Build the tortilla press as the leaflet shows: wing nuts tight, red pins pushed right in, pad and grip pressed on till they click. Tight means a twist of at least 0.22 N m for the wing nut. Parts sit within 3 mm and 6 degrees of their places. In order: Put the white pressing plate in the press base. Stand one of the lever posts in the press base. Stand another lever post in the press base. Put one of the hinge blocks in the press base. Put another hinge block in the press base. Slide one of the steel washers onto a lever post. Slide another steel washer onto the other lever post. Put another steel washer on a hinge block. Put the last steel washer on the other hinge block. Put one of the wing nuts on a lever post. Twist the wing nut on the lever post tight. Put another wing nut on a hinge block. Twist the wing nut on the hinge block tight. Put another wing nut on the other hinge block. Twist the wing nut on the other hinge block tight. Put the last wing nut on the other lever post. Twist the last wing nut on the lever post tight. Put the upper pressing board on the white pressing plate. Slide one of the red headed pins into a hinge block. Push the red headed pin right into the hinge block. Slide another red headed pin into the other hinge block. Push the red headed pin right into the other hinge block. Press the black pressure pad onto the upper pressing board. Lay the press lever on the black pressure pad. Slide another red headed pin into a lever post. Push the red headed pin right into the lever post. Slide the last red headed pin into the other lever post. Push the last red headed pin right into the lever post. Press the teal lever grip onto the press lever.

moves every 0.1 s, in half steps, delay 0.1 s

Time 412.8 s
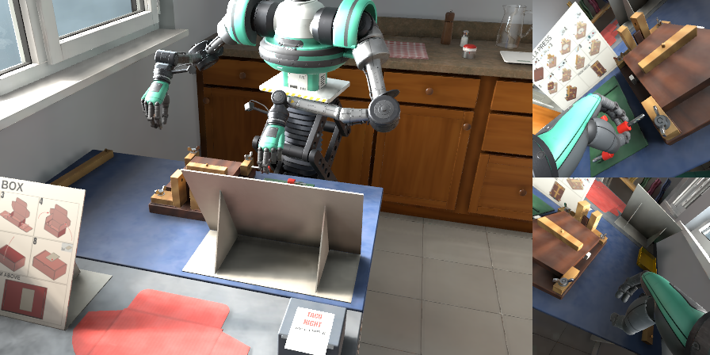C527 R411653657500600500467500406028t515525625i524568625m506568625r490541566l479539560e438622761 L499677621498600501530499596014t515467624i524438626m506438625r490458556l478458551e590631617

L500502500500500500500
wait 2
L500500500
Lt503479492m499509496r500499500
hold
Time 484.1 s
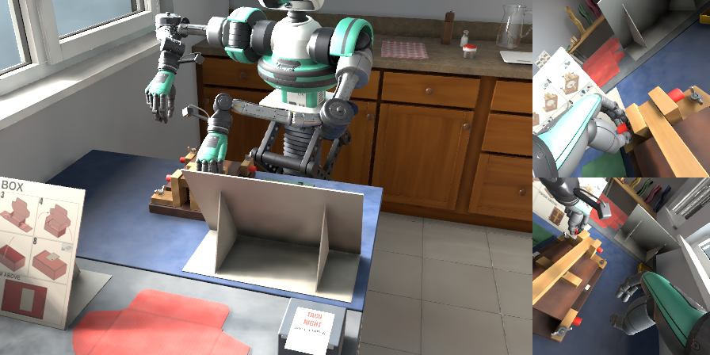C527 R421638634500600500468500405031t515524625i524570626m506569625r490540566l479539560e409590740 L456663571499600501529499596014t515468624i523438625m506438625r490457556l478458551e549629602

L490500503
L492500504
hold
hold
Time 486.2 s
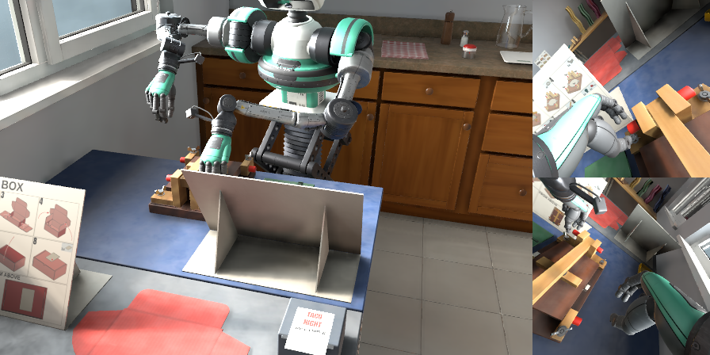C527 R421638634500600500468500405031t515524625i524570626m506569625r490540566l479539560e409590740 L459663567499600501529499596030t515475624i524430625m506431625r490459565l478460559e552628601

L484500486r500501501
L484500497l500501501
L489498502
L490498503
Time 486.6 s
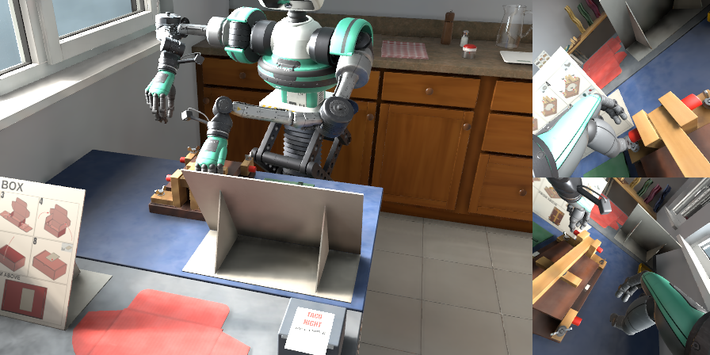C527 R421638634500600500468500405031t515524625i524570626m506569625r490540566l479539560e409590740 L456663565499600501529499596030t515475624i524431625m506431625r490460566l478461560e549627602

L493500502
hold
Lt503500500
hold
hold
Lt504499500
Lt505499500
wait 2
Lt505499500
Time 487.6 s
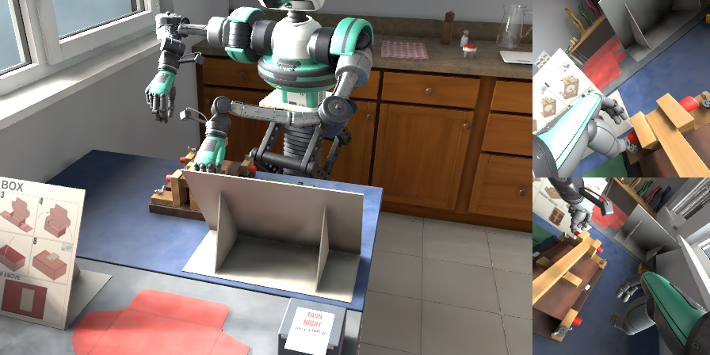C527 R421638634500600500468500405031t515524625i524570626m506569625r490540566l479539560e409590740 L456663565499600501529499596030t514476624i524431625m506431625r490460566l478461560e548627602

hold
Lt506499500
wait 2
L504498501t506499501
L511496499
L517478500500502500500
L527462501500504500500t503502500i500498500m500497500
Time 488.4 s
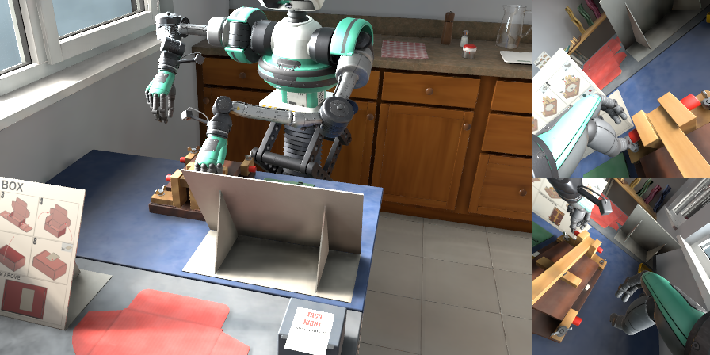C527 R421638634500600500468500405031t515524625i524570626m506569625r490540566l479539560e409590740 L457663565499600501530499595030t518475625i524431625m506431625r490460566l478461560e550627601

L561464500500508500500t498508499i500492500m500492500
L594482503500512500500t496508499e600508480
L614502501500516500500m500495500e624510486
L620518503501518498500t497502500e632508497
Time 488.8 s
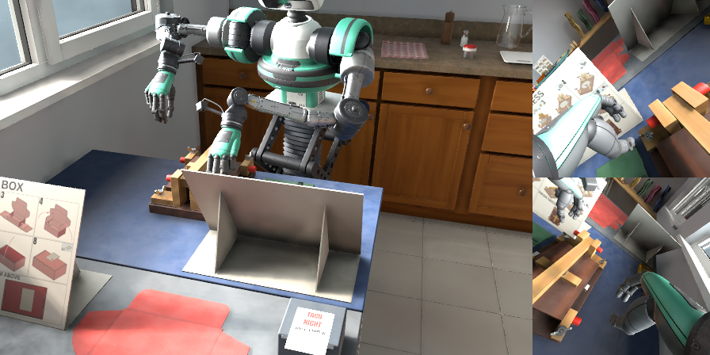C527 R420638634500600500468500405031t515524625i524570626m506569625r490540566l479539560e409590740 L472657565498600500536501593044t517482624i524423625m506424625r490460566l478461560e569628597

L621526504503518499500
L619530505503516499500
L613540505501516498500
L602550504501516498500
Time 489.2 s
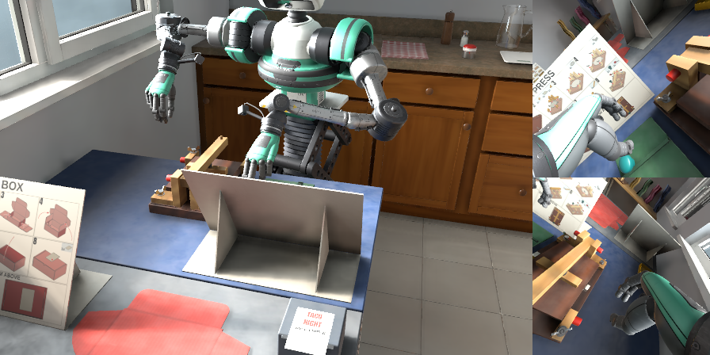C527 R421638634500600500468500405031t515524625i524570626m506569625r490540566l479539560e409590740 L497663566498600500548501588046t515484624i524423625m506423625r490460566l478461560e598627601

L571554503502510501500
L540548501502504501500
L516534501
L504518499
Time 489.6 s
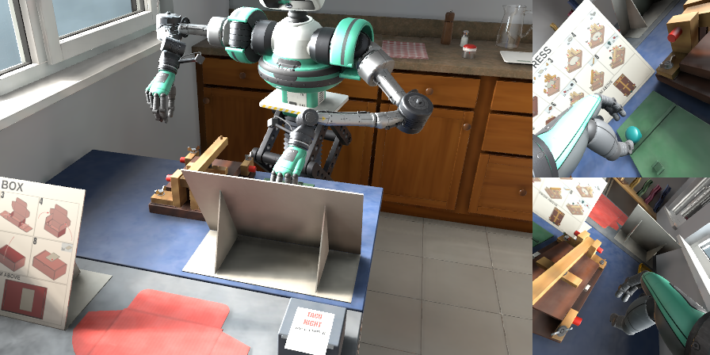C527 R421638634500600500468500405031t515524625i524570626m506569625r490540566l479539560e409590740 L510673567498600501553500585046t515484624i524423625m506423625r490460566l478461560e609625606

L500508500
L500502500500502500500
hold
hold
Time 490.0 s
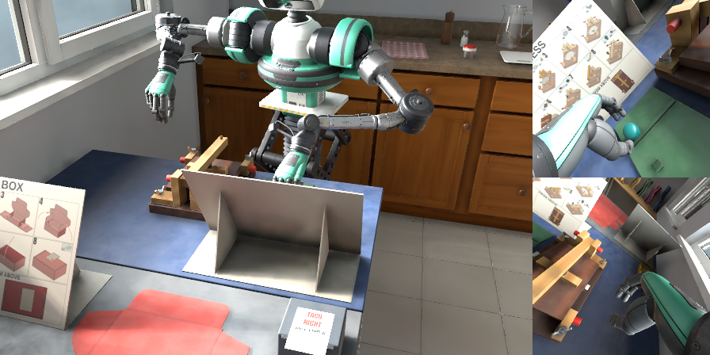C527 R421638634500600500468500405031t515524625i524570626m506569625r490540566l479539560e409590740 L511675567498600501554500584046t515484624i524423625m506423625r490460566l478461560e609626606

hold
L502514501
L502528501
L502532501
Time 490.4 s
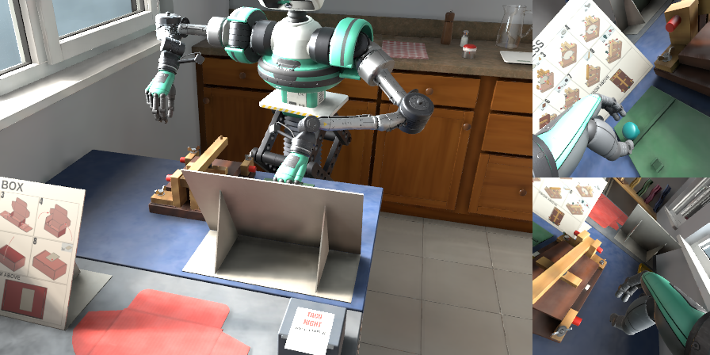C527 R421638634500600500468500405031t515524625i524570626m506569625r490540566l479539560e409590740 L511678567498600501554500584046t515484624i524423625m506423625r490460566l478461560e609627607

L500526500
L500520500
L500512500
hold
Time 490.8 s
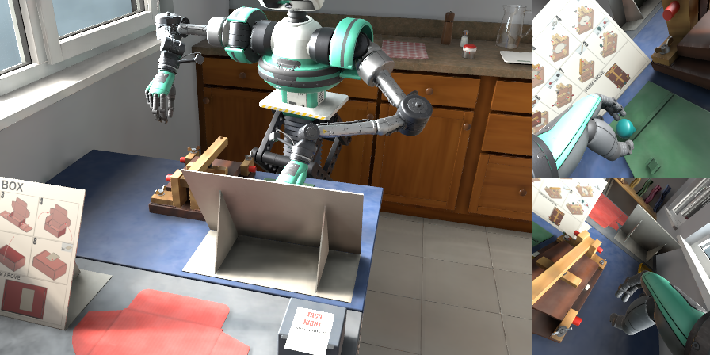C527 R421638634500600500468500405031t515524625i524570626m506569625r490540566l479539560e409590740 L511682567498600501554500584046t515484624i524423625m506423625r490460566l478461560e609628607

hold
Lt500497500i500502500m500503500
Lt500494500i500505500m500505500
Lm500505500
Lt500495500i500505500m500505500
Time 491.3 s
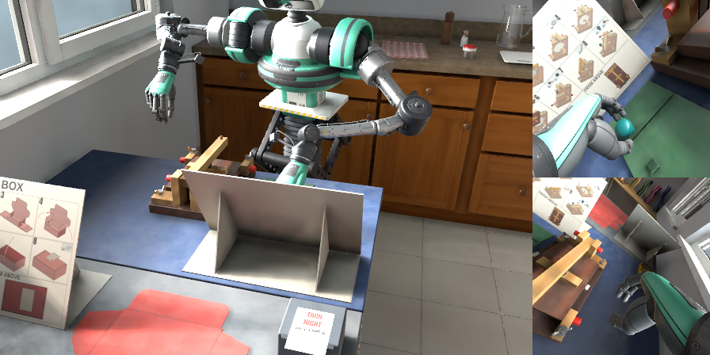C527 R421638634500600500468500405031t515524625i524570626m506569625r490540566l479539560e409590740 L511682567498600501554500584038t515480624i524426625m506426625r490460566l478461560e609628607

Lt500496500i500504500m500505500
Lt500496500i500504500m500505500
Lt500496500i500504500m501500500
Lt500501500i500505500m500499500
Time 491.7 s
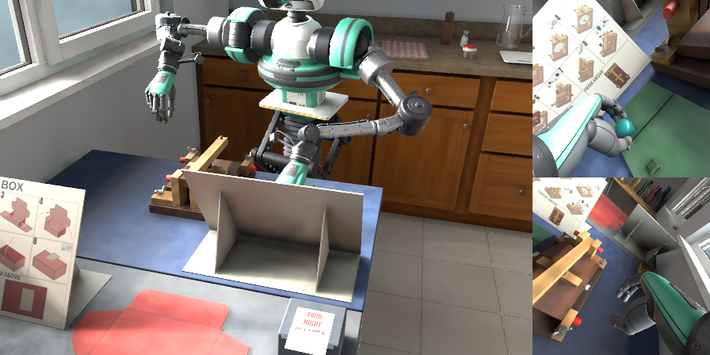C527 R421638634500600500468500405031t515524625i524570626m506569625r490540566l479539560e409590740 L511682567498600501554500584030t515476625i524431625m506431626r490460566l478461560e609628607

Lt501494499i499502500m500504499l501500499
Lt502484496i498506498m499509497r500500497l501499498
Lt502480495i498508498m499510497l501500497
Li499508498r500500497l501500497
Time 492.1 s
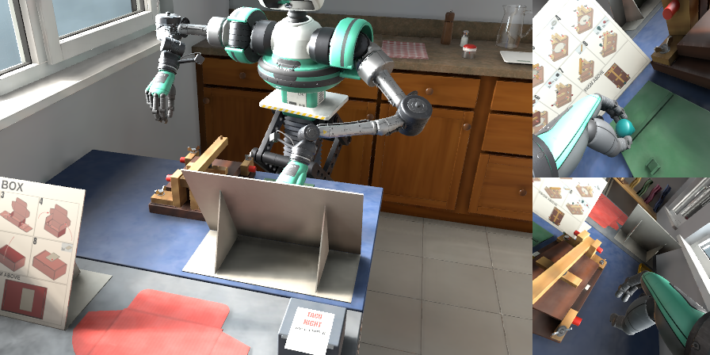C527 R421638634500600500468500405031t515524625i524570626m506569625r490540566l479539560e409590740 L511682567498600501554500584028t515475624i524432625m506431625r490460565l479461558e609628607

Lt501481495i499509498m500510497r500500497
Li499510498r500500497l501500497
Lt501480494i499510497r500500497
Lr500500497l500500498
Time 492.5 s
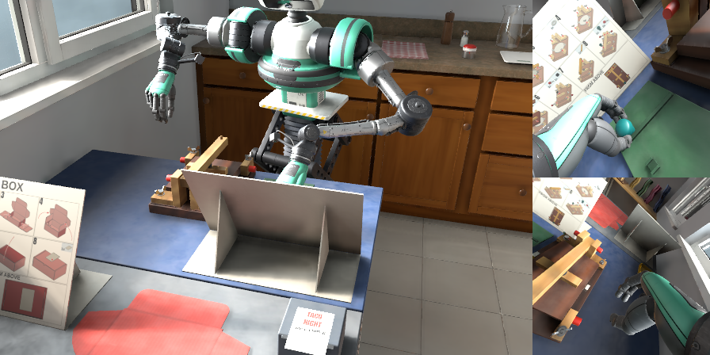C527 R421638634500600500468500405031t515524625i524570626m506569625r490540566l479539560e409590740 L511682567498600501554500584027t515474624i524432626m506432625r490460561l479461555e609628607

Li499510497m500511496r500499497l500499498
L499496502t501478493
L498476506i498511497r500499498l500499499
L492452512t502478493r500499499l500499499e498484489
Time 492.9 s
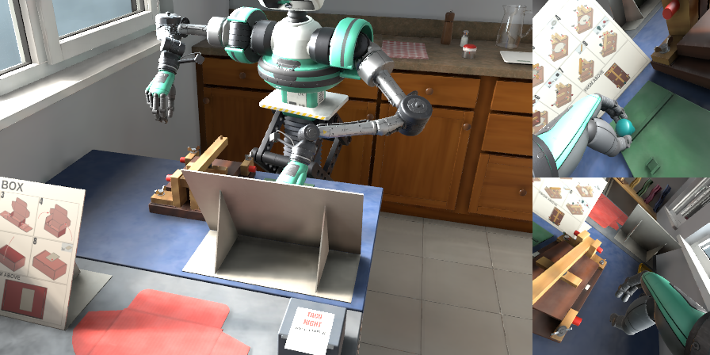C527 R421638634500600500468500405031t515524625i524570626m506569625r490540566l479539560e409590740 L511682567498600501554500584027t515474624i524432625m506431625r490460558l479460552e609628607

L477436536t502477493m499512496r500499499
L459432564r500499499l500499499
L446440583501500498500t502475492i499512497m500513496r499499499
L439450591m500513495r499499499
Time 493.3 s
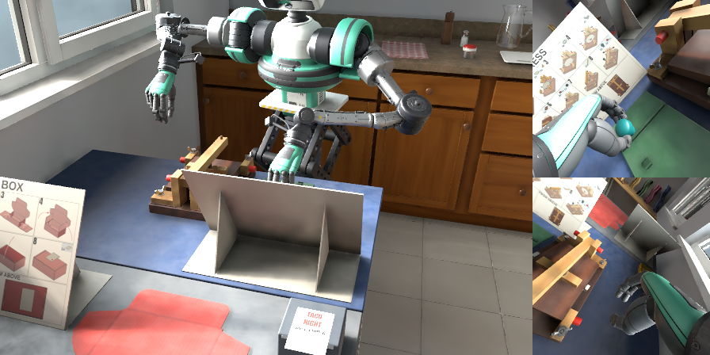C527 R421638634500600500468500405031t515524625i524570626m506569625r490540566l479539560e409590740 L505668576498600501554500584027t515474624i523432625m506432625r490459557l478459551e603628604

L437460597r500498499
L436462599e413526489
L436462599e404522490
L437462597500500500500e395520497
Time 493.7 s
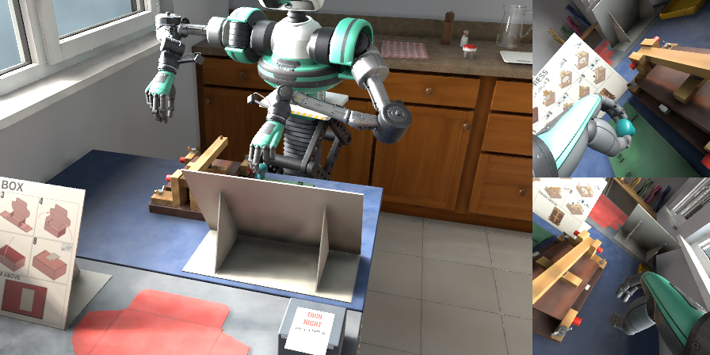C527 R421638634500600500468500405031t515524625i524570626m506569625r490540566l479539560e409590740 L492659597499600501554500584027t515474624i524433625m506432625r490457556l478458551e585634602

L437464597e388518506
L436464599e383510513
L438466599501500498500e381504520
L438466599e383470508
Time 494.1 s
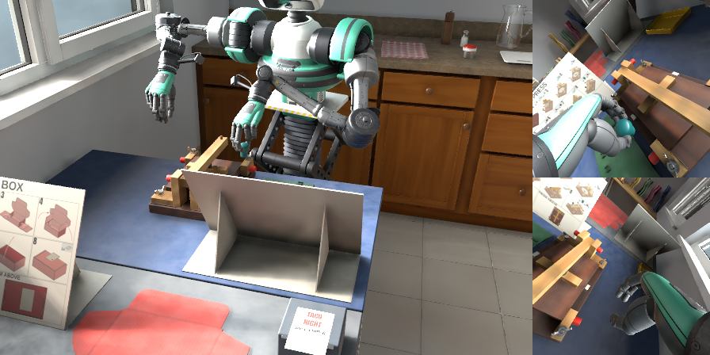C527 R421638634500600500468500405031t515524625i524570626m506569625r490540566l479539560e409590740 L478651618499600501554500584027t515474624i524433625m506432625r490457556l478458551e560637604

L437466597e388422487
L441470590e396402487
L454484571e423430503
L468500550e450462510
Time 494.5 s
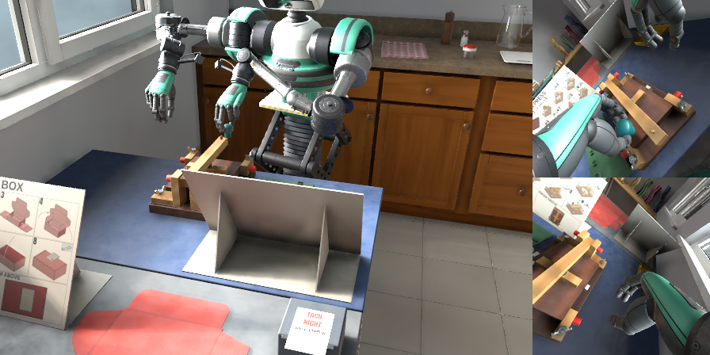C527 R421638634500600500468500405031t515524625i524570626m506569625r490540566l479539560e409590740 L466645638500600500554500584027t515474624i524433625m506432625r490457556l478458551e539621603

L482508528e477480507
L494508511e494488500
L500504500e501494496
L501502498e501498496
